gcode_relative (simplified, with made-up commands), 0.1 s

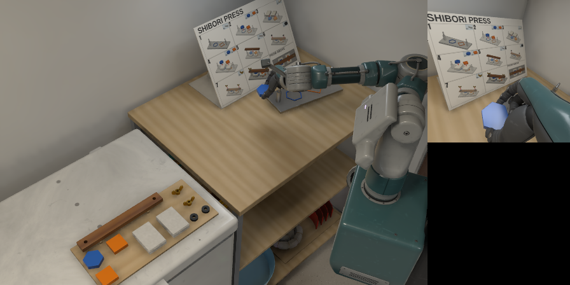R 450 -499 153, 47 -2 -88, 16 -98 11, 27, tips 15 17 124, 16 75 125, 6 45 63, -10 42 56, -22 41 51. Base. Camera 117 753 1179, 27 -66 -70, -92 -38 0

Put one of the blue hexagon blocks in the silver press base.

G91 G1 X-8.9 Y-25.3 Z-6.9 A1.3 B-0.6 C-2.6 S12.0
